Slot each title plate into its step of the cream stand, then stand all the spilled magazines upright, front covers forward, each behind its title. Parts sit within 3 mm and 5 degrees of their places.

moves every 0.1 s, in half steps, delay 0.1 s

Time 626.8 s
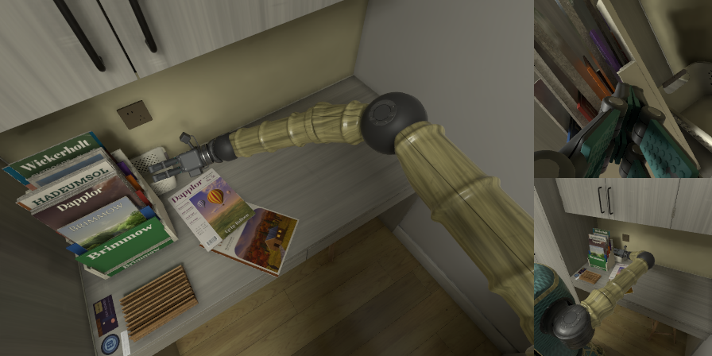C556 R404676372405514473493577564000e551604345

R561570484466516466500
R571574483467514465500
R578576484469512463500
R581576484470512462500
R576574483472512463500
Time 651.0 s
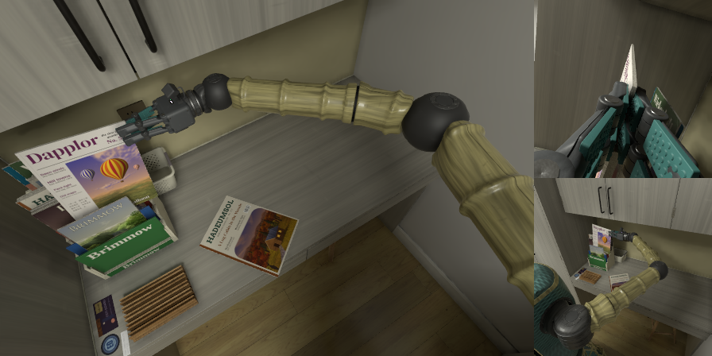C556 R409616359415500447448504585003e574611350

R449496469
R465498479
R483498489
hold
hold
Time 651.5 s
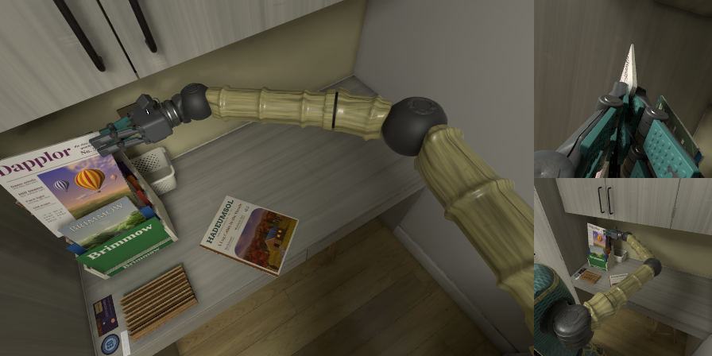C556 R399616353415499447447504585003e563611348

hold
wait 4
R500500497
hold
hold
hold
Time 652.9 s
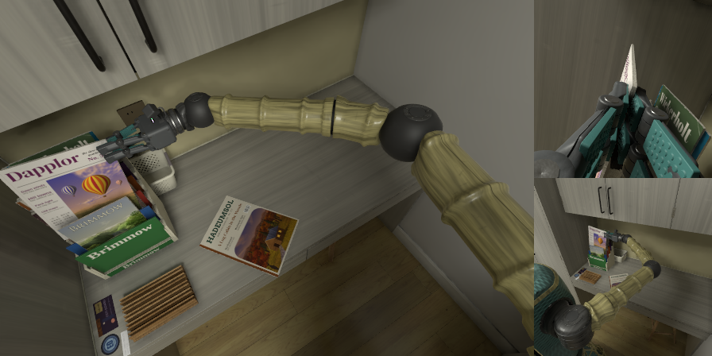C556 R399625353415499448448504585003e563615348

R501546499e496532496
R504538499e500526497
R508524503e507520499
R510516504500500500500e506512500
R510516504e503514500
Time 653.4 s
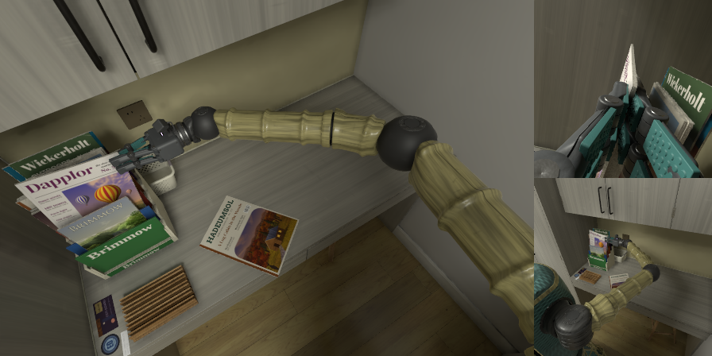C556 R400635354415499448448504585003e563622347

R506526500e503520497
R500538497e500526494
R494542494500500500500e489524494
R489542492503500497500e487518493
R489538492503500497500e486512494
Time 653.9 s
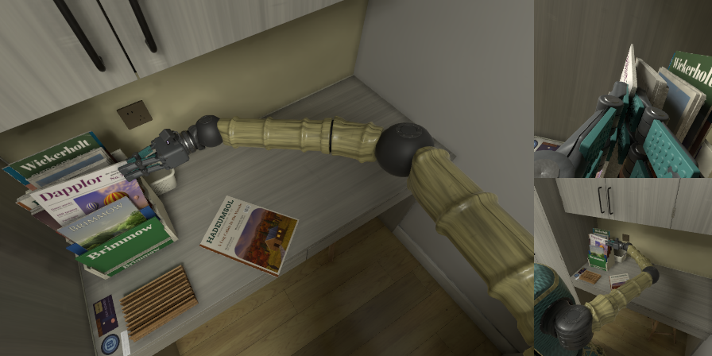C556 R400644353415500448448504585003e563626346

R492530492503500497500e490510496
R496516496e494510497
R499502499e499504499
Re500502500
hold
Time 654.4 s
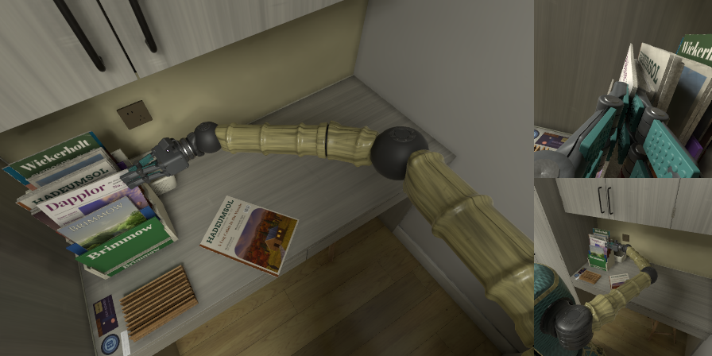C556 R399650352415503448448504585003e561628345

hold
R500502500
R500508497
R500510497
R500510500
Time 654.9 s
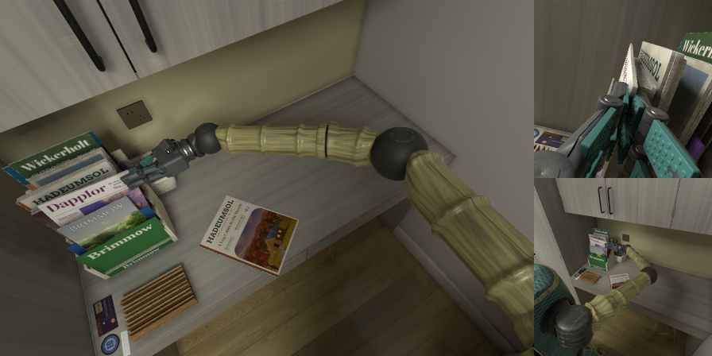C556 R399651352415503448448504585003e561628345

R500510500
R499510499
R499510499
R500498500
hold
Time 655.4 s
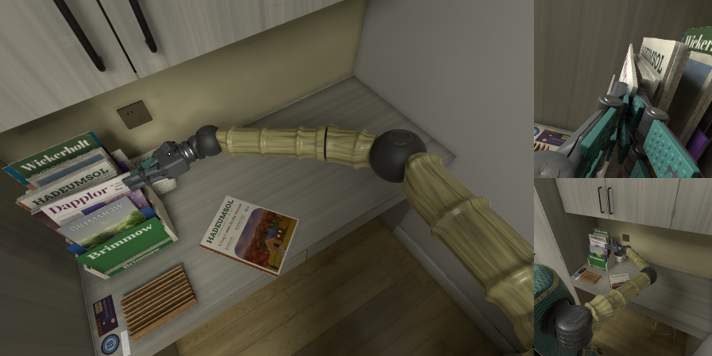C556 R399653352415503448448504585003e560629345

hold
hold
hold
hold
R501500499500500500515
hold
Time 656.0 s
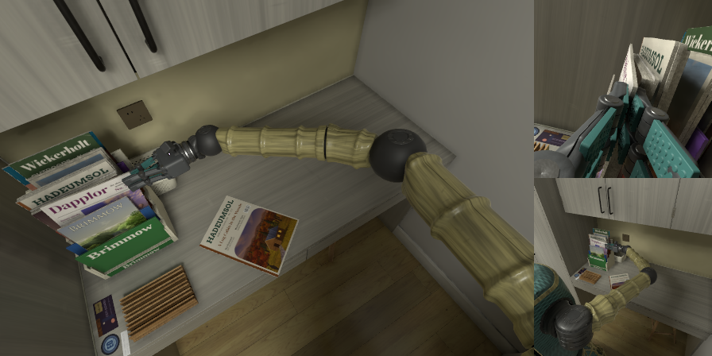C556 R399653352415503448448504585003e560629345

hold
hold
R500500500
R513500507501500496500
R530500518504500490537
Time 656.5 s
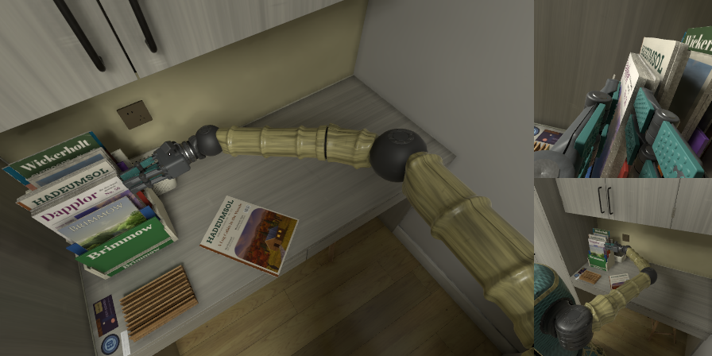C556 R399653352415503448448504585018e560629345

R547498530508500486500
R557500534511500483500
R558500535513500482500
R554500534510500482500e538448513
R541500527508498486500
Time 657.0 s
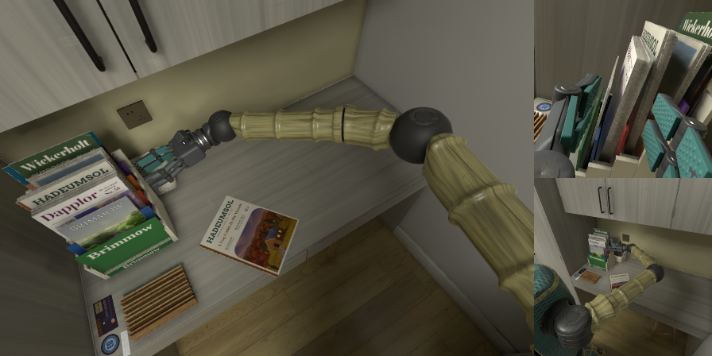C556 R411653360416518449449504586055e570617349

R528502517507498490500
R514500508503500494500
hold
R499498499
hold
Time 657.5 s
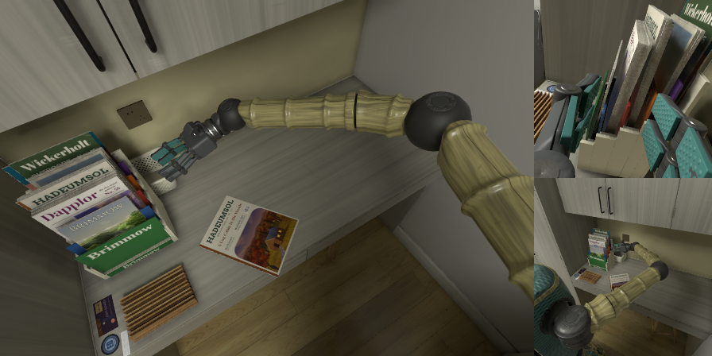C556 R418654364418527450449504586055e575611351

hold
hold
R494478497499500504460
R489454494497500511460
R484432493496500516460
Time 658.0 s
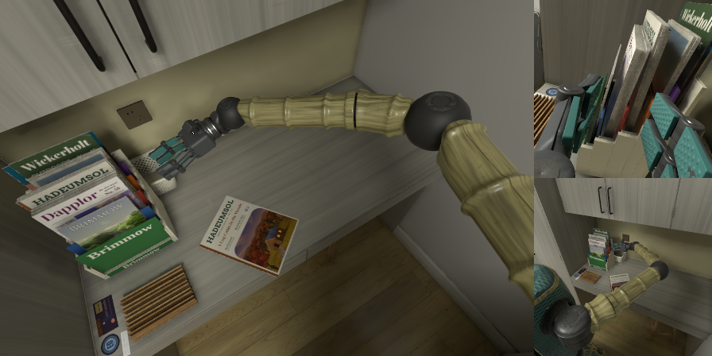C556 R417650364417525450449504586043e575610351

R480424489494500517468e497506500
R467434482496500516500e486510497
R456458473497500511500e475510494
R446480469e459506493
R445494467e455506491
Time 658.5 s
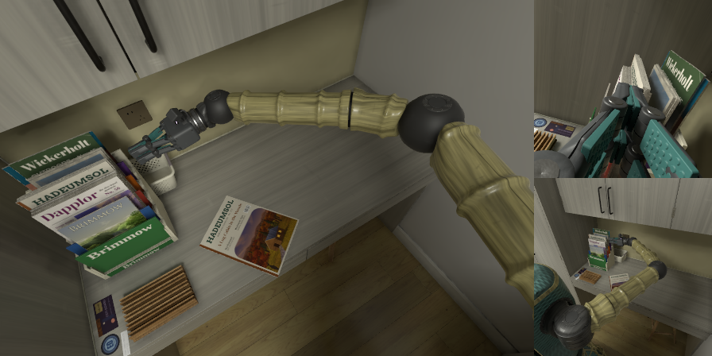C556 R407634358415513449448500586000e569611350

R445498465
R445500465
R445500467
R449500472
R462500484
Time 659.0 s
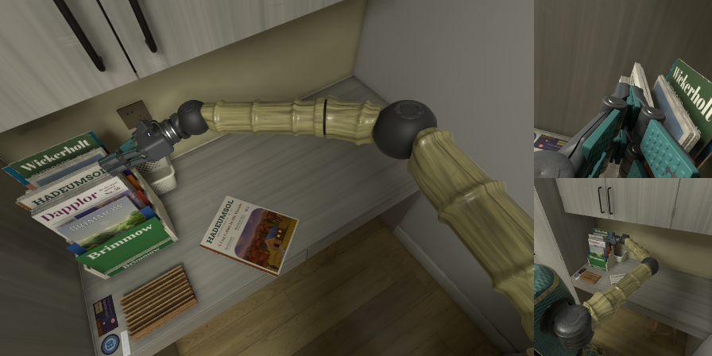C556 R394634350415512449448500586000e559611347

R476500501
R484498513
R489500520
R489500517
R490500516
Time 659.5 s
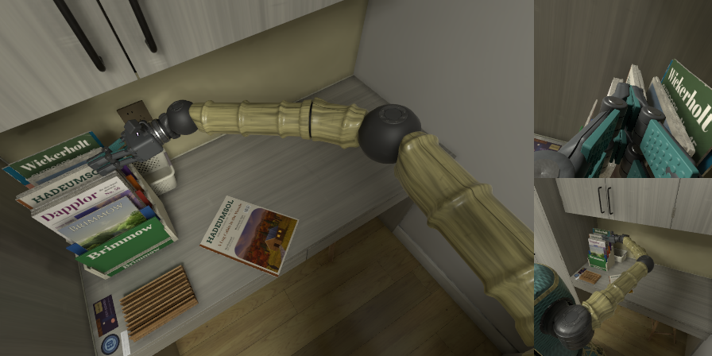C556 R388634352415512449448500586000e551611345

hold
hold
R506500494
R514500492
R530498501e534504511
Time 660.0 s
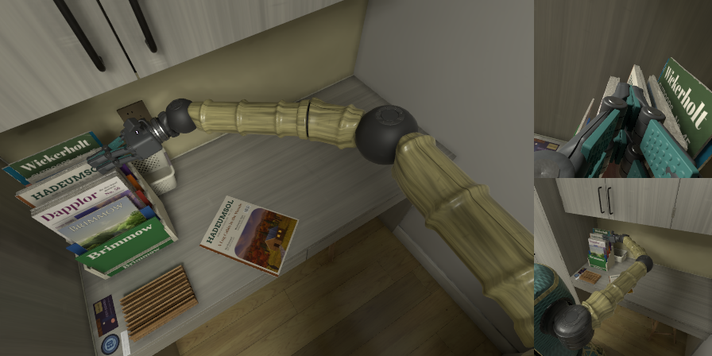C556 R388634353415512449449500586000e549611344

R544498518e540506514
R552500530
R557500534
R558500533
R558500535
